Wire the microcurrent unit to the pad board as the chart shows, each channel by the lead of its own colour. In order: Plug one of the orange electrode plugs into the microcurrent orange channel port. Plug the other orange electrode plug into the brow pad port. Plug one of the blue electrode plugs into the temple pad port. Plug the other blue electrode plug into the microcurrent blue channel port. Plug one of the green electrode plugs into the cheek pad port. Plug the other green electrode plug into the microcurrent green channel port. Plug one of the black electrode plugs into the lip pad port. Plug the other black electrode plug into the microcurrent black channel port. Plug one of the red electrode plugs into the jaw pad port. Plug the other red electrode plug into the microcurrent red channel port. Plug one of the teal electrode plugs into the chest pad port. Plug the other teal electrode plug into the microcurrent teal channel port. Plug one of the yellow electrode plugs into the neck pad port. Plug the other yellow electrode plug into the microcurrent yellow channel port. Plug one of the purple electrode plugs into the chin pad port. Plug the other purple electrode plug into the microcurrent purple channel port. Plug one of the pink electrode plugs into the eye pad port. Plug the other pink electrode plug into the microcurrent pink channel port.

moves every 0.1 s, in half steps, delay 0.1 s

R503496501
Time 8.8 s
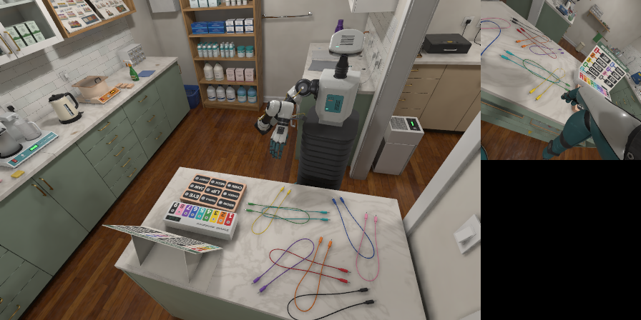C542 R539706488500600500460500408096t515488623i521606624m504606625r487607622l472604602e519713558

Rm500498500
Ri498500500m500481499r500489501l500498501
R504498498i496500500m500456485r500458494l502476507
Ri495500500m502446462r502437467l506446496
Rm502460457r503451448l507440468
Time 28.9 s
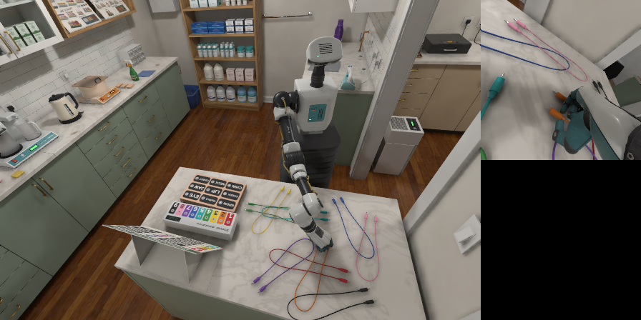C542 R568755375501600500586500448005t517532606i518561608m506544574r490540566l479539560e552705464

hold
hold
hold
Rt500505500i500495500
R501498502
Ri500495500
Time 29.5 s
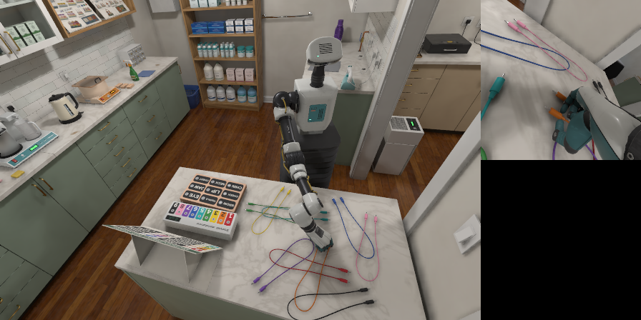C542 R569754375501600500586499448001t517535607i518559608m506544574r490540566l479539560e552705464

R501500502t500499499i500499499
Rt501503497i501495497m500500498r500500498l500500498
Rt502508495i502491495m500500497r500500497l501500497
Rt502510494i502490495m500500497r500500497
Rt501509495i501492496m500500497r500500497l501501497
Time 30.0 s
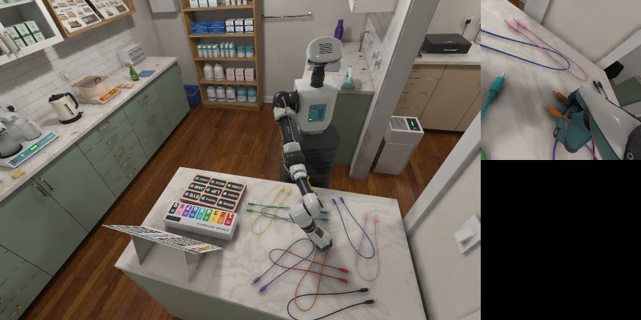C542 R568755375501600500586500448000t518538604i519555606m506543572r490540564l479539558e552705464

Rt501508496m500500497r500500497
Rt500504499i501495499m500500497r500500497l500500498
Rt500502500i500497500m500500497r500500497l500500498
R501496502t500503499m500500497l500500498
R501480502t501505498i501496498m500500497r500501497l500501498
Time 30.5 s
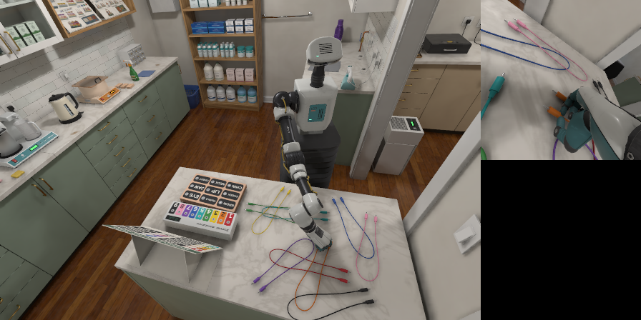C542 R568755375501600500586499448000t518538605i519555607m506544567r491540560l479540554e552705464

R501456502i501496498m500500497l500501498
R495422491494500501500m500501498
R488400482487498501500t500504498r499501499l500501499
R476386470478498501500
R470384466472498499500
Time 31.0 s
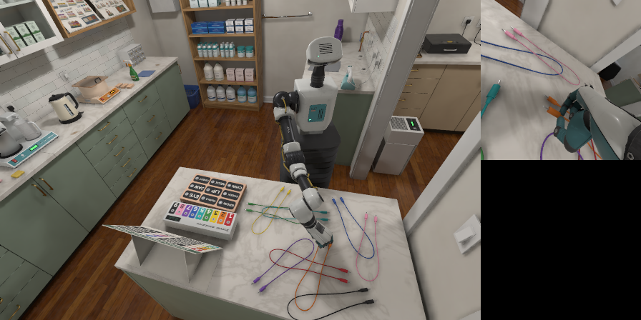C542 R567740372500600494586497449000t518538605i519555607m506545563r490541557l478542552e551703462

R467384466470498500500m500501499r500501499l500500499
R466384468470496500500
R468382472469496501500
R469382476469496501500
R471380481470496503500
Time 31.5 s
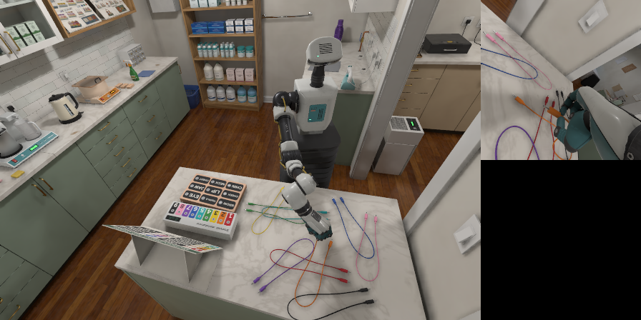C542 R559713363501595470587485453000t517538605i519555607m506546562r490542556l478542551e546697459

R471380484470496503500
R474378489469498506500
R473378492467498507500
R477378495467498507500
R476380497469498506500
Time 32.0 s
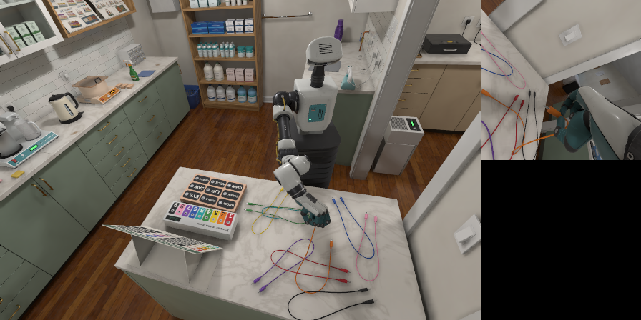C542 R551685359498585447589477461000t517538605i519555607m506546562r490542556l478542551e541690456

R476378502469498506500
R478378505470498507500
R479376507468500508500
R480378509468500508500
R479378512468500508500
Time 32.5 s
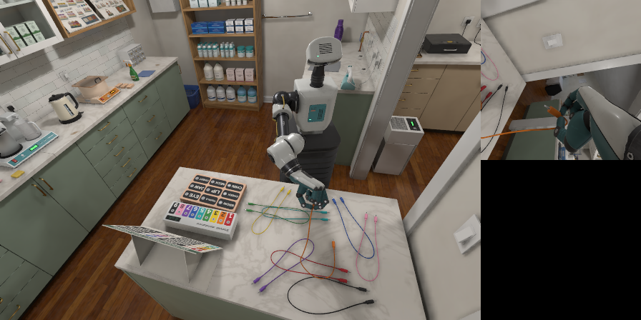C542 R545656358495568427591473468000t517538605i519555607m506546562r490542556l478542551e538682453

R480376513468500508500
R483376514468502508500
R483378514470504507500
R484378516470506507500
R485378515470506507500
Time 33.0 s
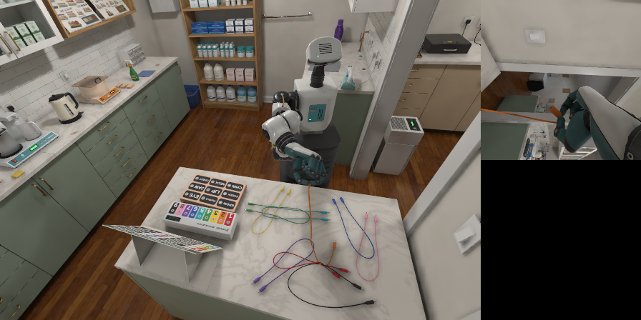C542 R540627360490547412592471474000t517538605i519555607m506546562r490542556l478542551e535670451

R486378512471508509500
R485376510471510509500t501505498i501495498r500501500
R483378511471510509500
R480380513471512509500t501506497i501494497
R466386517472512511500
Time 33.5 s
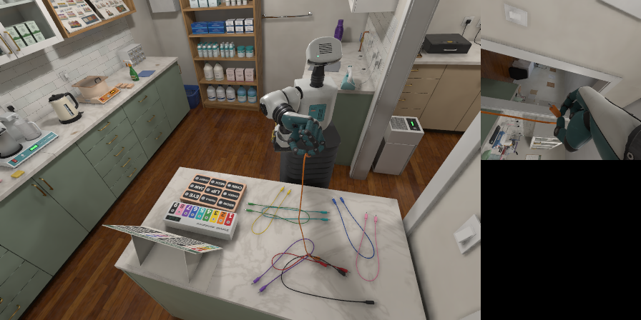C542 R535597362481524405592471474000t518538605i520554607m506546562r490543556l478542551e536655450

R452396520475512514500t501507497i501493497
R423430522479510516500i501493496
R405474523486508517500t501509496i501491495
R394524520495504516500t501511495i501490494
R402554517503500514500t501511494
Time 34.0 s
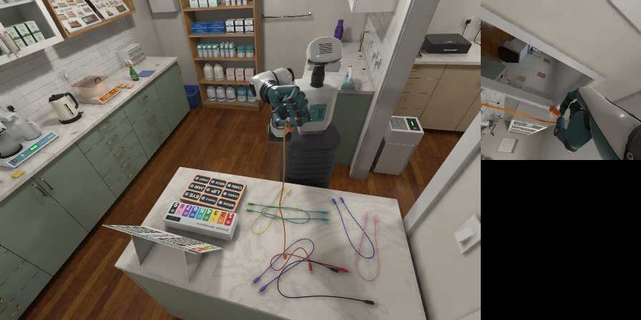C542 R518581366472506404593478471000t518539606i521554608m506546562r490543556l478542551e525649452

R436548512506498511500
R474524510t502511494i502489494
R503500505t502512493i503488493
hold
Rt502513493i502488492
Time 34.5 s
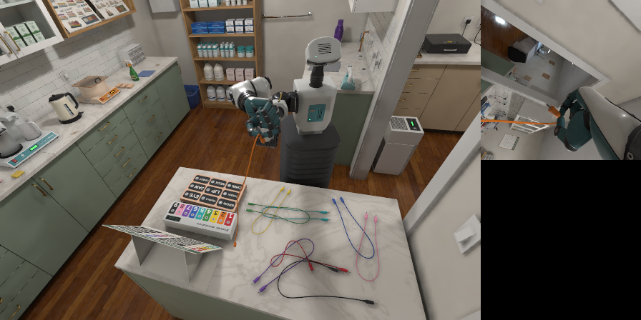C542 R507589367472506404594484471000t517539606i519554608m506545562r490543556l478542551e519654454

hold
hold
R497498504
hold
hold
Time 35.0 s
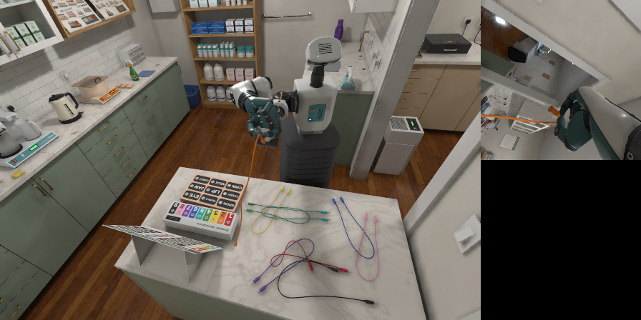C542 R506589367472507404594484471000t517539606i519554608m506545562r490543556l478542551e518654454

hold
hold
R477532513506498506500
R450570521511494512500
R431598529515492515500
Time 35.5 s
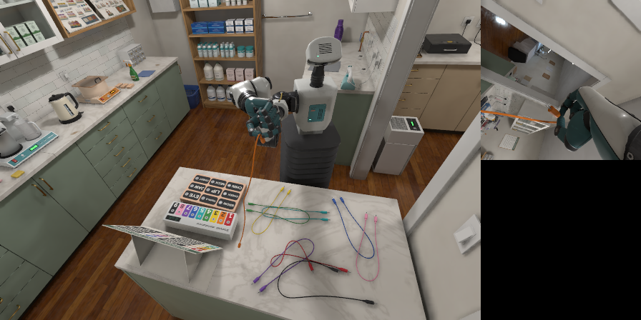C542 R503595369473509404595488472000t517539606i519554608m506545562r490543556l478542551e513658455

R433600532518492515500
R438596537519492517500
R440594540517494518500
R435588540515496519500
R426584539514498517500
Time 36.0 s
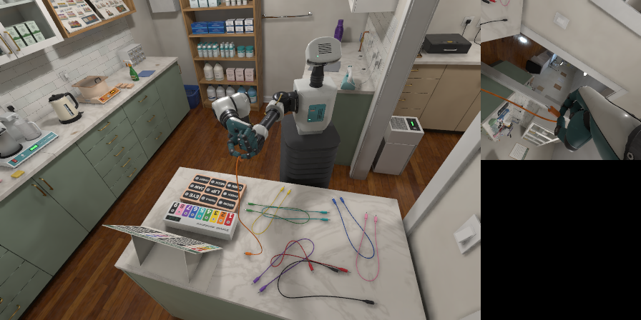C542 R486619376476518405597505477000t517539606i519554608m506545562r490543556l478542551e495671466

R414572534512504514500
R403562531509508511500
R396546523504514507500
R389532518498518505500
R386522513495524503500
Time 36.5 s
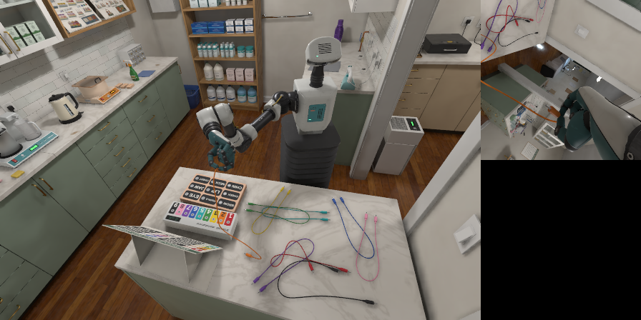C542 R462634382467521408594515470000t517539606i519554608m506545562r490543556l478542551e482675479

R386518508494526501500
R394534506496524502500
R403554503501520502500
R425582500507512501500
R446598498512504498500
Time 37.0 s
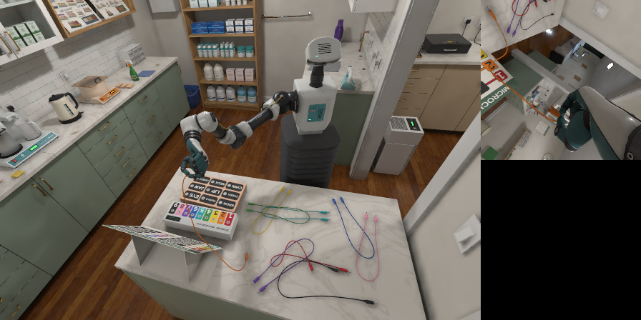C542 R437645383452519414588515454000t517539606i519554608m506545562r490543556l478542551e477675485

R471612498516496496500
R488614500518492495500
R505616502519488494500
R515616503520486491500
R524616507519484489500
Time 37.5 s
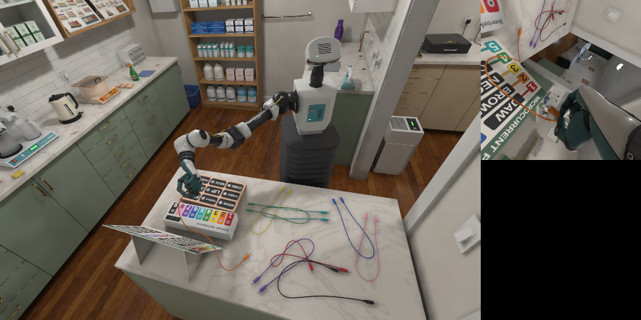C542 R433671382458532415591517461000t517539606i519554608m506545562r490543556l478542551e477681488

R531614510519484489500
R536610515519482489500
R542610518518480488500
R547606522517478486500
R549606528516478484500
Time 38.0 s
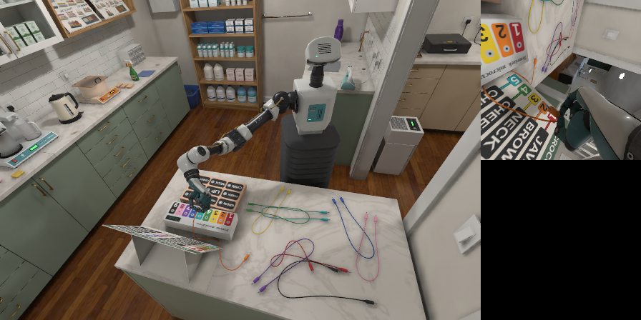C542 R442702385476550417597513480000t517539606i519554608m506545562r490543556l478542551e478687490

R553600530516478484500
R555596534515478485500
R549578530513480486500
R538558527509484488500
R526532518505490493500
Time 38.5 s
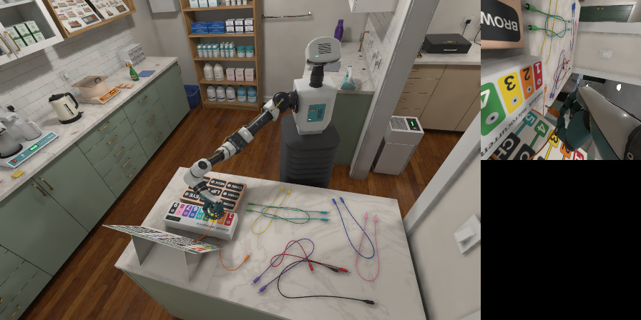C542 R453723391495560420600503496000t517540606i519554608m506545562r490543556l478542551e479692491

R517516514503494496500
R509504509501498497500
R506498506
hold
hold
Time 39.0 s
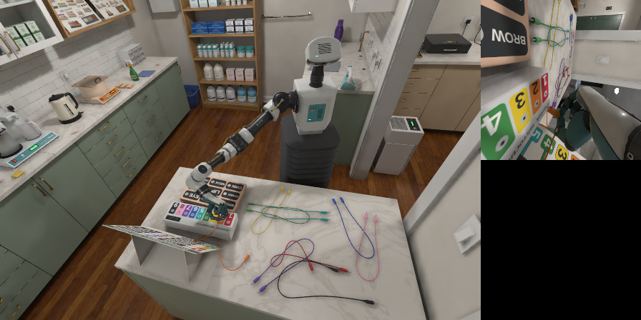C542 R455726393499562421600500499000t517540606i519554608m506545562r490543556l478542551e479693492

hold
hold
R506494503
hold
R506494503
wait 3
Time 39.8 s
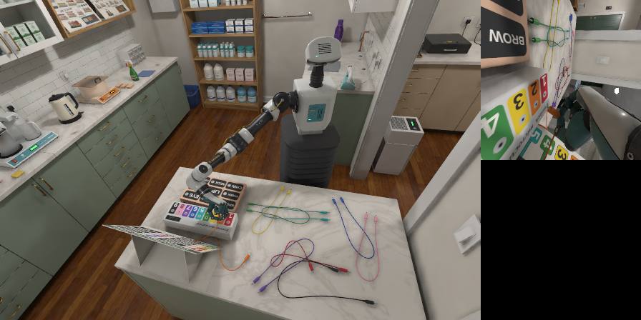C542 R456726393499562421600500499000t517540606i519554608m506545562r490543556l478542551e479694492

R499500507491500500500
R497504511485500502500
R497508511485500502500
R499506507488500500500
R504506503
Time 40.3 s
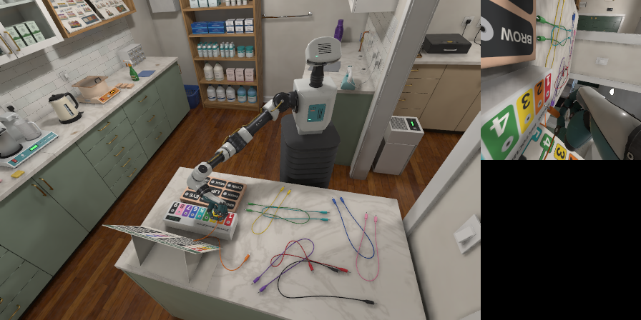C542 R455728394499555416600500499000t517540606i519554608m506545562r490543556l478542551e478695496

R505508497
R509508495
R509508495
R506504499
R504502503
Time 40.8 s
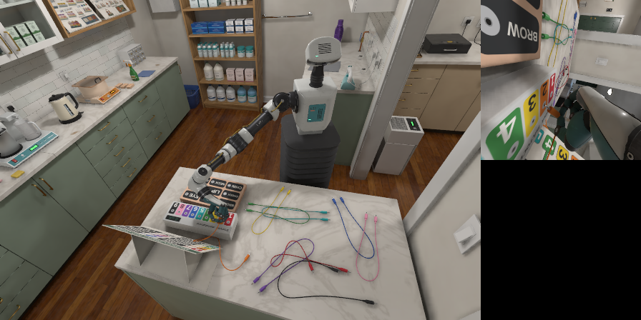C542 R456730392500554416600500499000t517540606i519554608m506545562r490543556l478542551e479696494

hold
R504498503
hold
hold
hold
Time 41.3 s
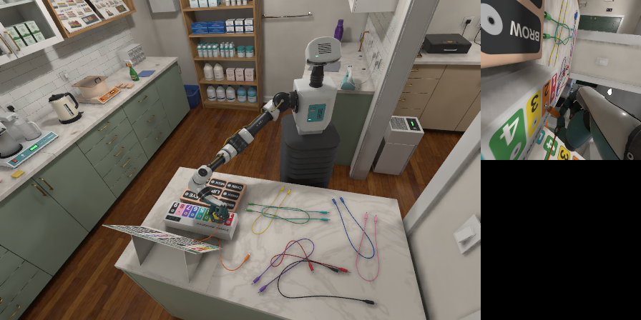C542 R456731392500554416600500499000t517540606i519554608m506545562r490543556l478542551e479696494

R504496503
R504498500
R504500500
R505500502
hold
hold
